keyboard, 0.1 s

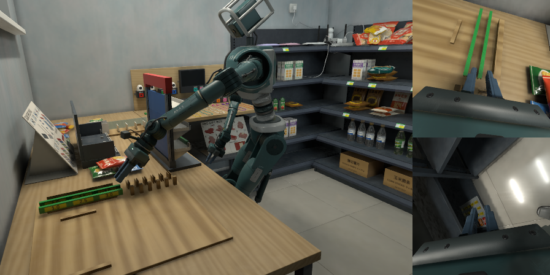R -7 717 1857, -52 84 16, 85 50 14, 17. L -316 411 941, -62 71 -33, -45 2 89, 22. Base. Camera 1274, -1 28 96, 100 4 0

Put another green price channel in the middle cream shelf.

L> a1 f4
